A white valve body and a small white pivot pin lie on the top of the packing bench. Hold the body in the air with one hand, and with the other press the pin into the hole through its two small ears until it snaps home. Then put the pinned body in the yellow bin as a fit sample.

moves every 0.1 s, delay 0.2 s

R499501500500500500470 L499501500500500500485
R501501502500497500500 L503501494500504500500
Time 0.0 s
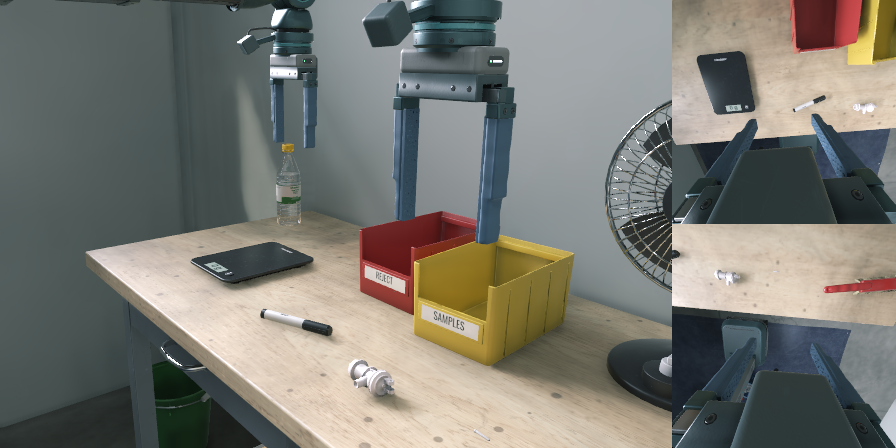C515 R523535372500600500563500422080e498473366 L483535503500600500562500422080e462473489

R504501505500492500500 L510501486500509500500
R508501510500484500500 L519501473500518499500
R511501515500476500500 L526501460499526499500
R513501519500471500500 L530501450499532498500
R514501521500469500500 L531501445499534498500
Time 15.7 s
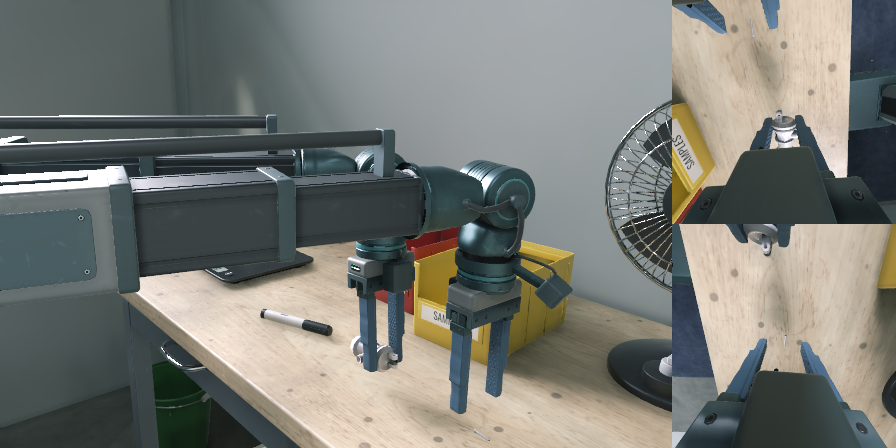C515 R542596403500600500581500558050e518534393 L517596423504600491419499442032e488534426

L501476484470507490500
R499501501 L502467487469506486500
R499501501 L503459491469506483500
R499501501 L504452496470505481500
R500501501499501500500 L504450502473503481500
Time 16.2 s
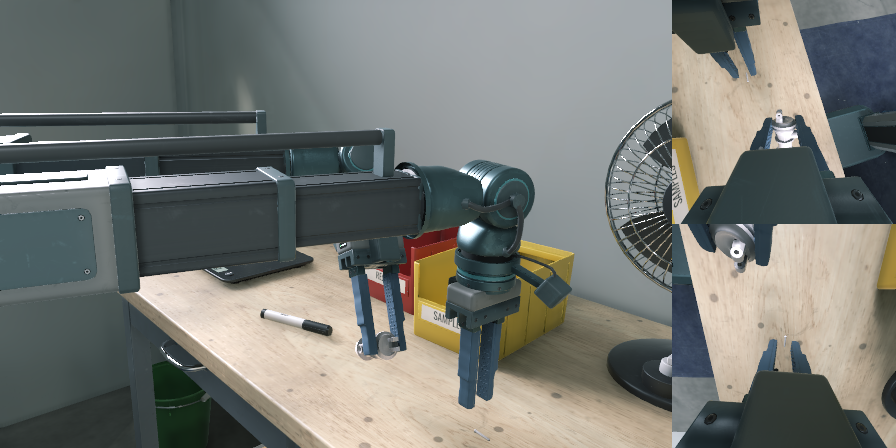C515 R542596403500600500581500558020e518534393 L517586416515584448412487455032e483534443

R500501501 L502452506477502482500
L501463506483501486500
L500475505489500490500
L500487502
L500496500498500498500
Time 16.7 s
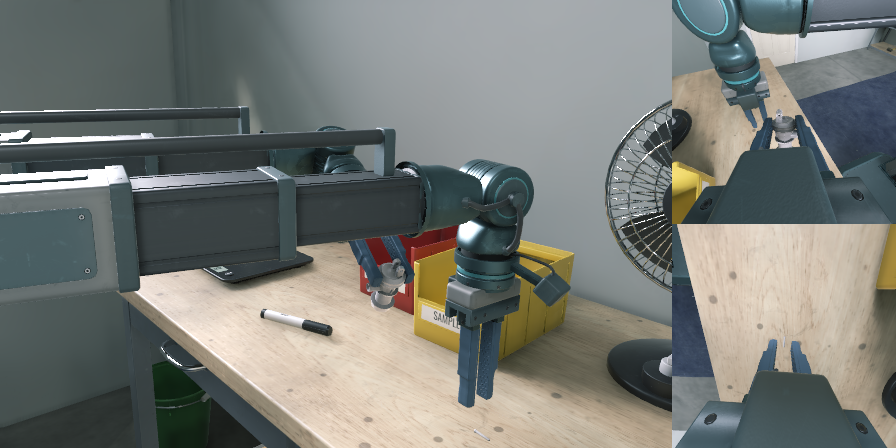C515 R542596404500600499582501558020e519534394 L519561417532545416407499463032e474534461

hold
hold
hold
R499504500 L499504500
R499510500e499509499 L499510500e500509500
R500518500e499517499 L499518500e500517500
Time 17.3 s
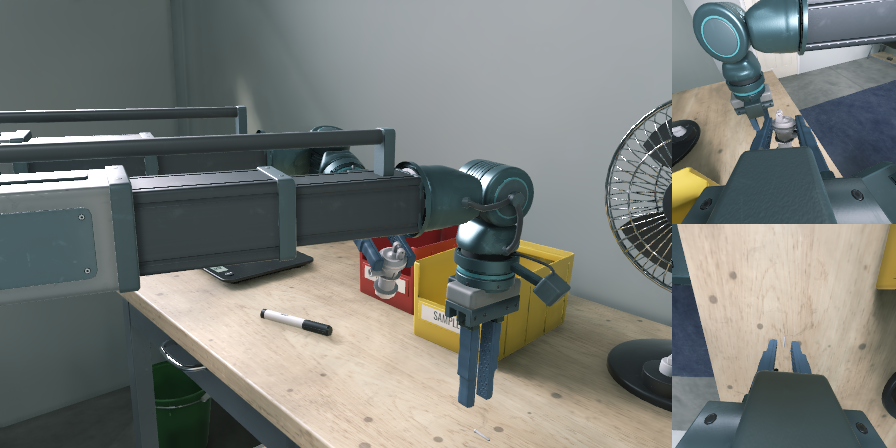C515 R542596404500600499582501558020e519534394 L519559417534541415407500463032e474534461

R500523500e499521499 L499524500e500521500
R499523500e499522499 L499523500e500522500
R499517500e498516499 L499517500e500516500
R499508500
hold
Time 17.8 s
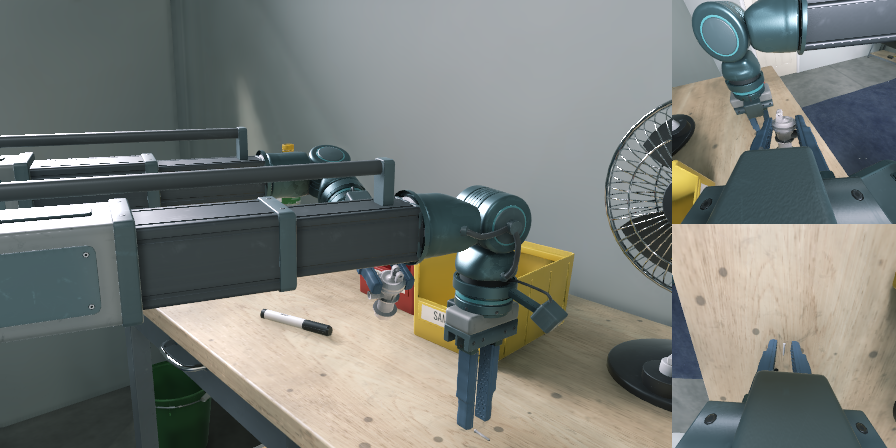C515 R542604404500600499582501558020e519542394 L519567418534541415407500463032e474542461

hold
hold
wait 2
R500502500 L499502499
hold
hold
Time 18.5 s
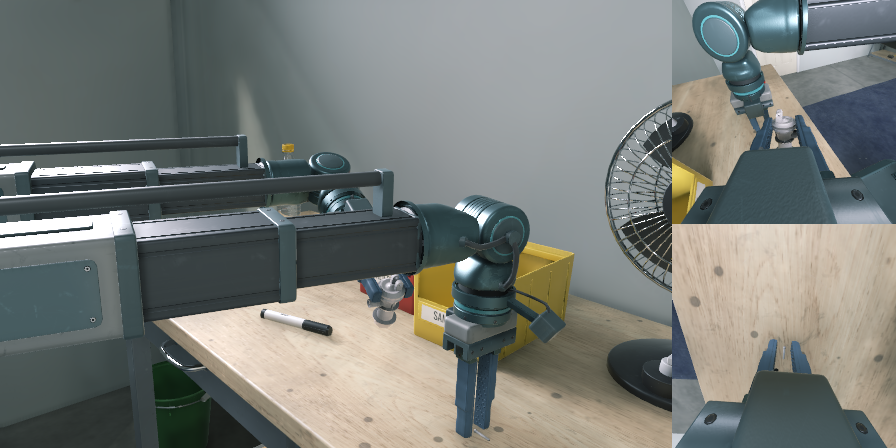C515 R542606404500600499582501558020e519544394 L519569418534541415407500463032e474544461

L500501500
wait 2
L499501500
R499501499500500499480
hold
R499501500
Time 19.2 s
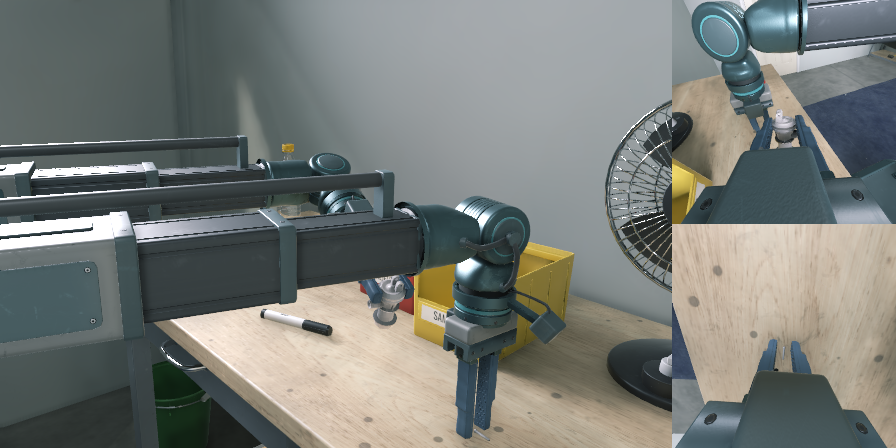C515 R542606404500600499582501558020e518544394 L519569417534541415407500463032e474544461

hold
hold
hold
hold
hold
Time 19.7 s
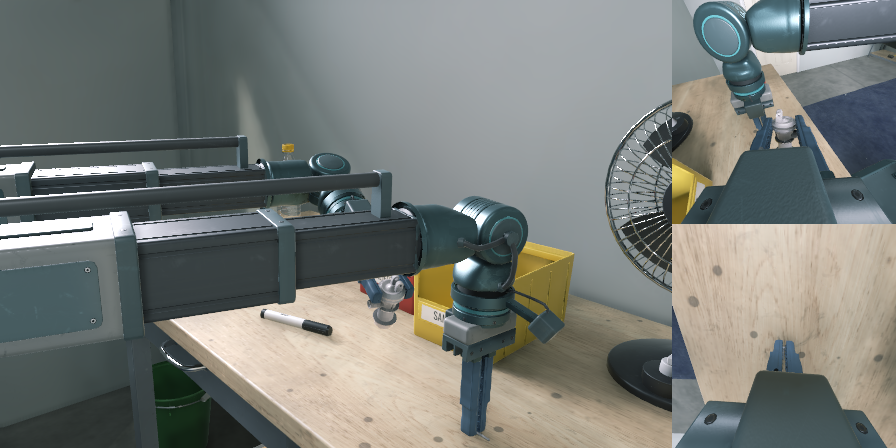C515 R542606404501600499582500558002e518544394 L519569418534541415407500463032e474544461

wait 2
R499500500 L499499500
R499495500e501494499 L499495500e500494500
R499488500e501487499 L499488500e500487500
R500481499e501481499 L499481499e500481500
R500475499e501478499 L499475499e500478501
R499471500e501477499 L499471500e499477502
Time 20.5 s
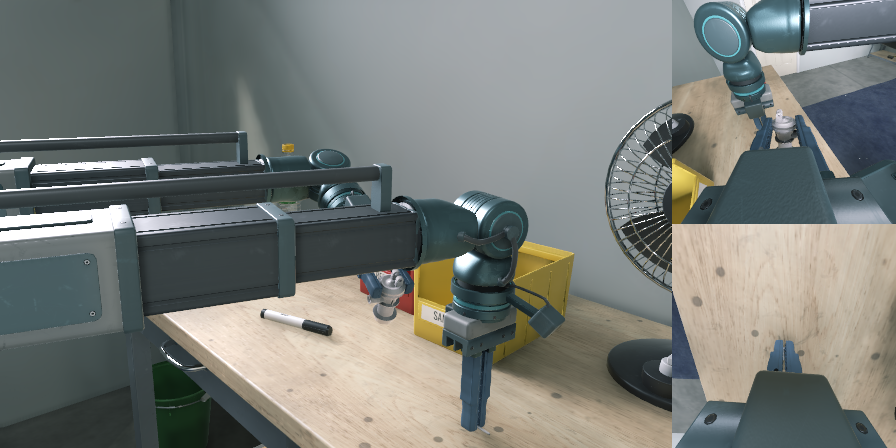C515 R542603404500600499582500558003e518539394 L519566418534541415407500463032e474539461

R499471500e500477500 L499472500e500477502
R499472500e501477500 L500475500e500477501
R499471500e501477499 L500475500e500477500
R499471500e501477499 L499475500e500477500
R499471500e501477500 L499475500e499477500
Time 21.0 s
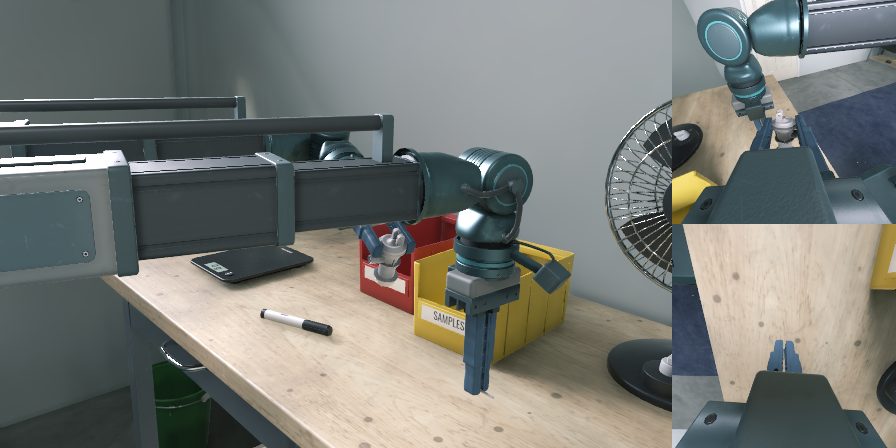C515 R542590404501600499582500558003e518527394 L519552418534539415407500463032e474527462

R500472500e501477500 L499476500e500477500
R500472500e501477499 L499476500e500477500
R499472500e501477499 L499476499e500477500
R499474500e500477499 L499478499e500477499
R499478500e501477499 L499482500e501477499
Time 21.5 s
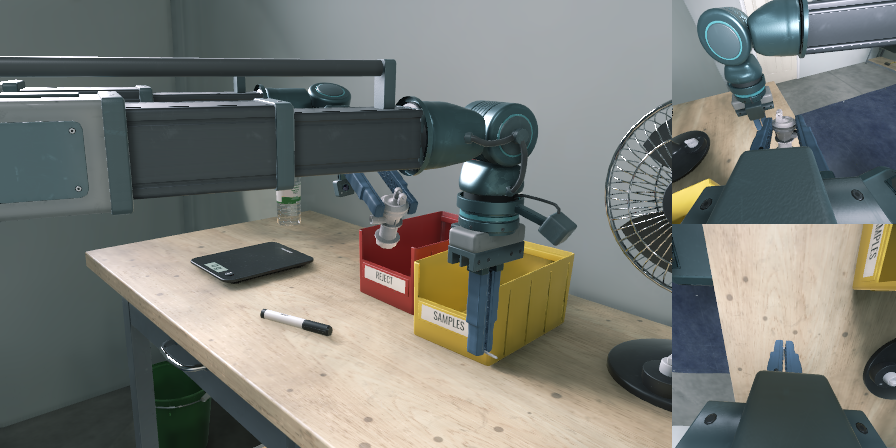C515 R542578404500600499582500558003e518514394 L519540418534539415407500463032e474514462

R499486500e501485499 L499489500e501485499
hold
hold
L500501500
hold
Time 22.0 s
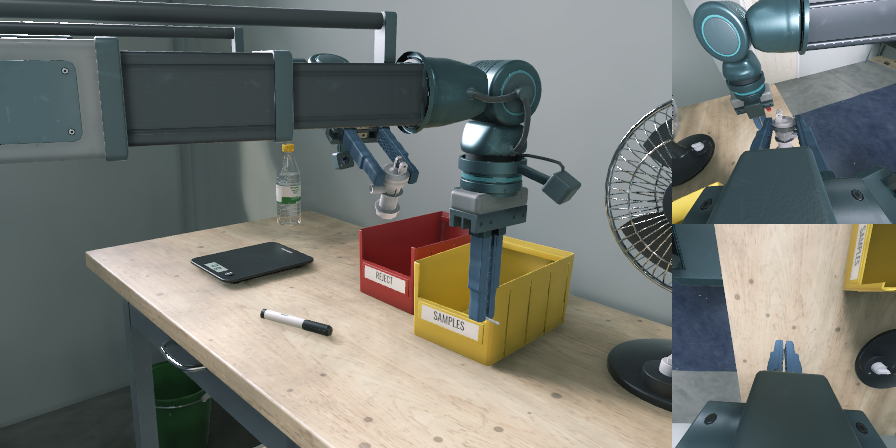C515 R542570404500600499582500558003e518508394 L519533418534541415407500463032e474508461

hold
R495500501505502503500 L500508500503500501500
R489499504511505506500 L501516500507501503500
R483496507519509510500 L502525499512502504500
R479490509524511513500 L503531500515502505500
R479482511528512514500 L503534503517502506500
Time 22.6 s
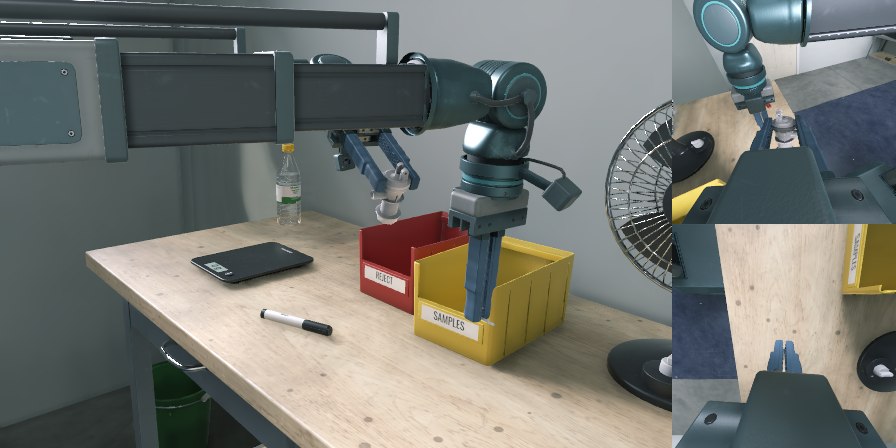C515 R540570405496600507584499555003e518508391 L519536418532545417407500464032e475508461

R481475511528511513500 L503532504517502506500
R485471509526510511500 L503527504515502505500
R489470507523509510500 L503522504513502504500
R492472506519507508500 L502518504511502503500
R494474505517506507500 L502515503510501503500
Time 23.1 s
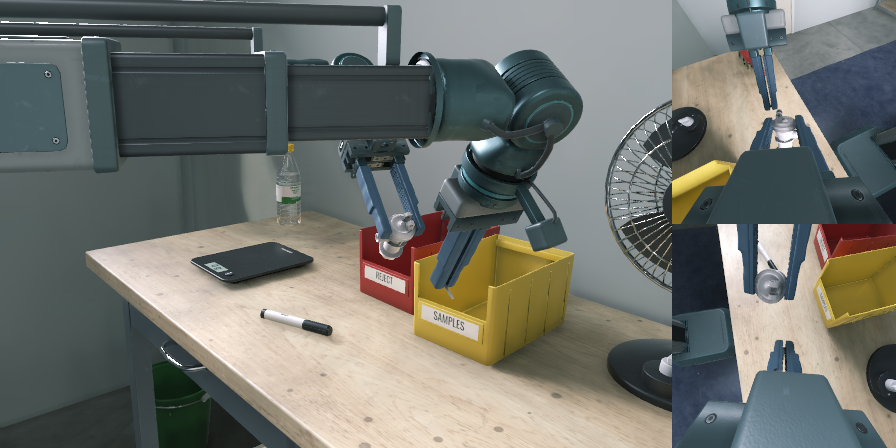C515 R530558410481581556594498535003e517508368 L521552419523571433405501468032e483508453

R494475504515505506500 L502512502508501502500
R494477505514504505500 L503509500506501501500
R494481509511504504500 L503506498504501501500
R494487513508504503500 L503504497503501501500
R494496516503502501500 L502502496
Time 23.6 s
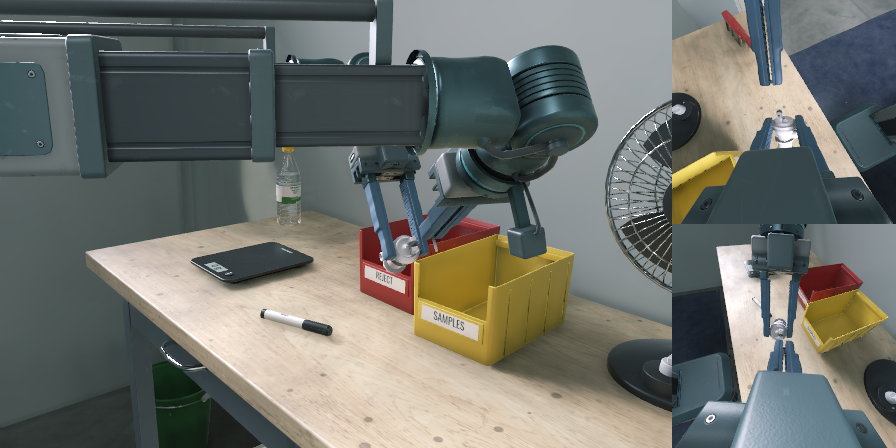C515 R527546413480561577597500526003e515508361 L523558420519580443405502470032e486508449

R495503517499501499500 L501500497500500500500
R496507515497501499500 L500500498
R496508512497500499500 L499500499
R497507508497500499500 L499500499
R498505505498500499500
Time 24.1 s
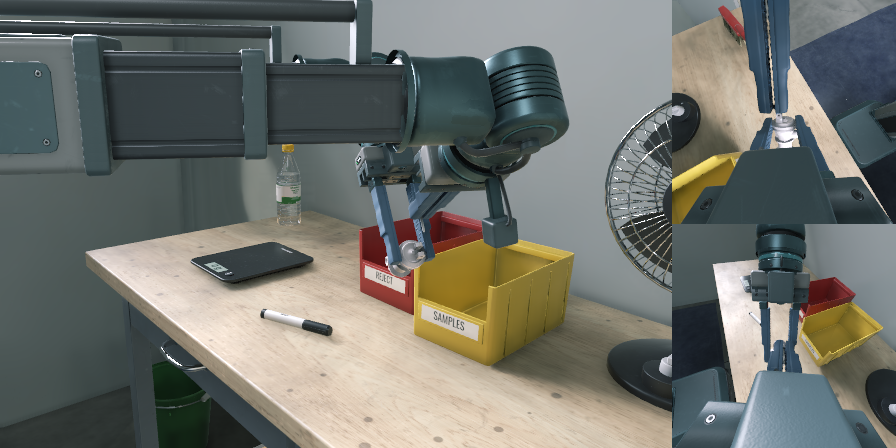C515 R525544420482557580598501522003e511508365 L524559419518581445404502471032e488508447

R498503503
hold
hold
hold
hold
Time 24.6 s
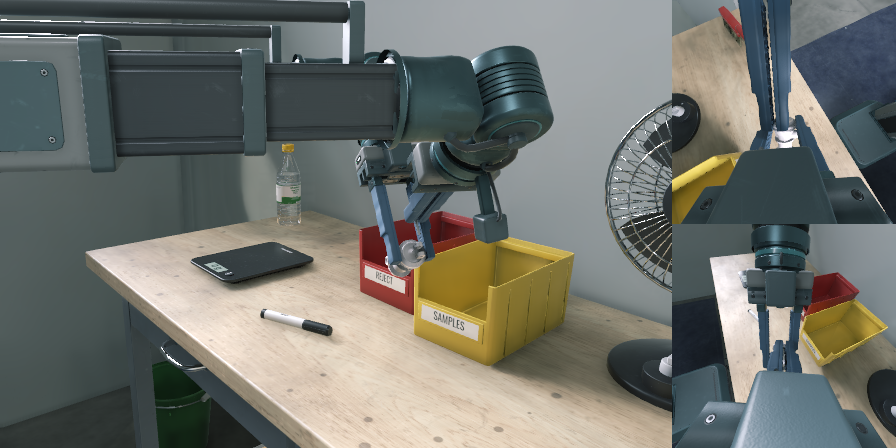C515 R524545423483560578598500522003e510508368 L524558418518581445404502471032e488508447

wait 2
R499502499500500500500 L500500498499500499500
R499503498499500500500 L500498497498500499500
R499504497 L500498496498500499500
R500504497499500500500
L499500499499500500500
L499500499
hold
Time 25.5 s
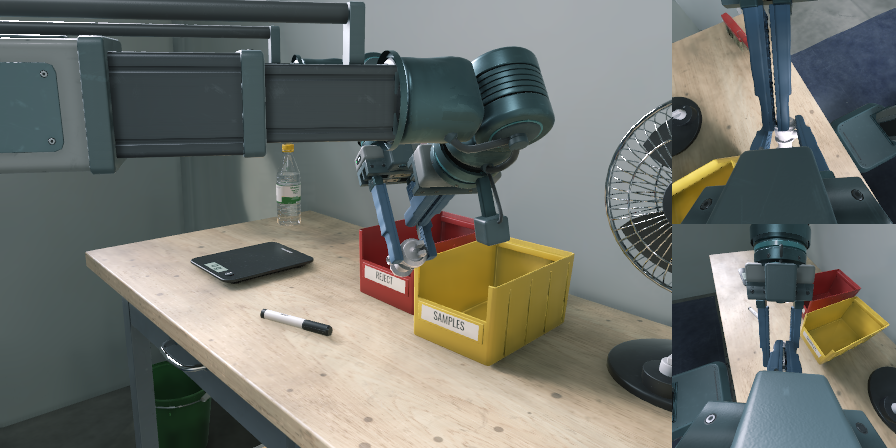C515 R524546422483562577598501522003e510508368 L525558417519580443404502471032e488508447

hold
R498501500
hold
hold
R499501499
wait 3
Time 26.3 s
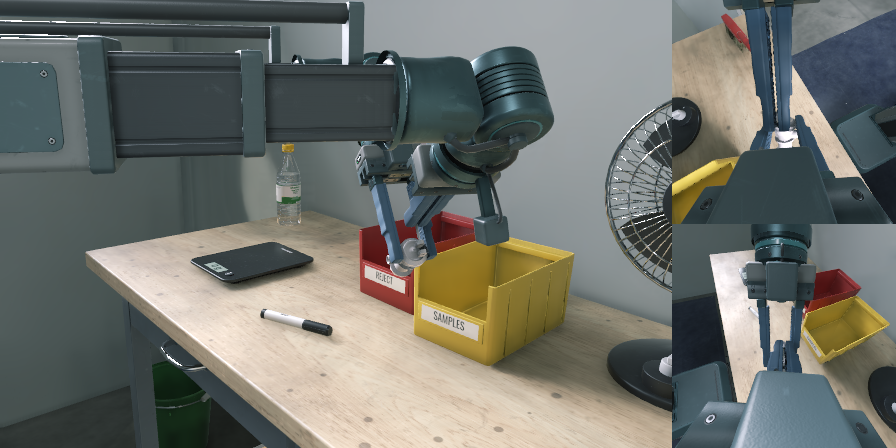C515 R524546422482562577598501522003e510508368 L525557417519579442404502471032e488508447

R499502499499500499500
R500504498
R500504498498500499500
R500505498498500500500
hold
R499502499
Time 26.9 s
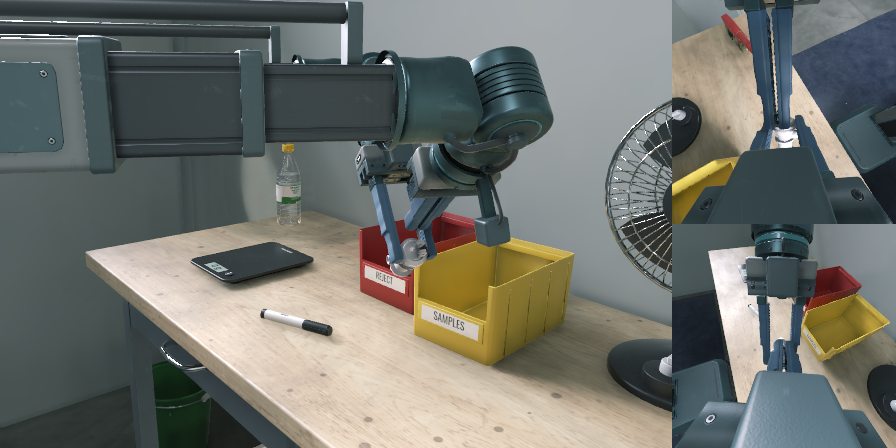C515 R524547421483563576598500522003e510508368 L525557417519579442404502471032e488508447

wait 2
R500502498499500500500 L500500500
R500503497 L500500499
R500503495499500499500 L500499498499500499500
R501504493499500499500 L500499498498500499500
R501504494498500500500 L500499498
R500504496
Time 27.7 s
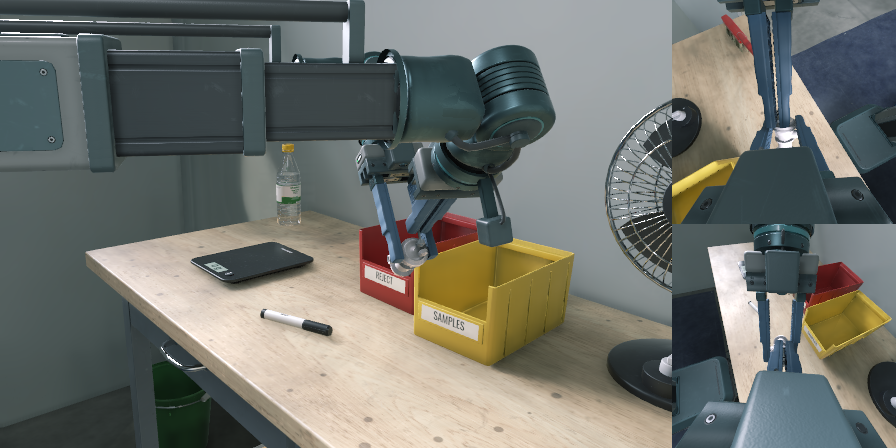C515 R525548420483565575598500522003e510508367 L525557416519579442404502471032e488508447

L499500501499500500500
R499503498 L499500501
hold
hold
R499502499500500500510
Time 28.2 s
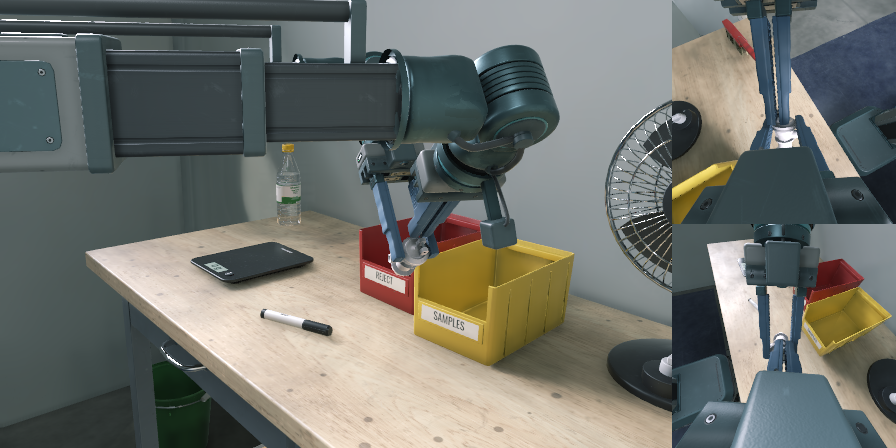C515 R525549418483566574598500522003e511508367 L525556416519578441404502472032e488508447

R499502499500500500509
hold
hold
hold
R499500498501500500500 L498503502501500500500
R500498496502501502513 L498504503502500500500
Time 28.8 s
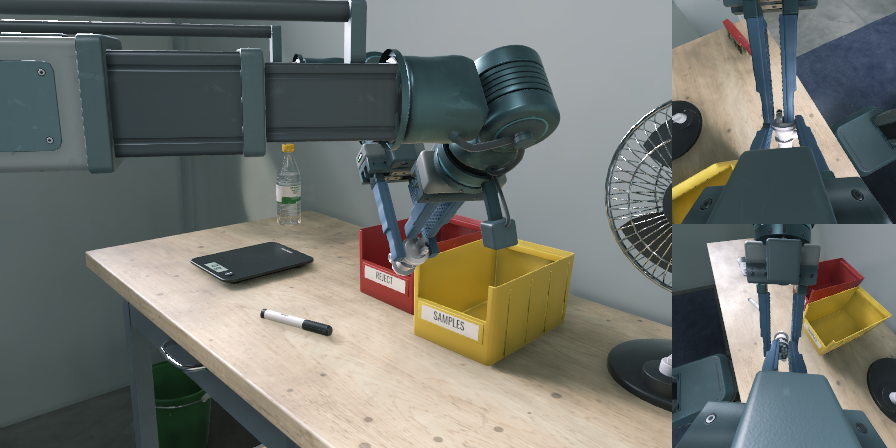C515 R525549418483566573598500522012e511508367 L525556416519578441404502471032e488508447

R501497492500506513500 L500500498499500499500
R502496489497513525526 L501495492495500499500
R503495486494519533500 L502490488492500498500
R502493484493522536540 L503487486491500498500
R503492483492524537500 L503486485490500497500
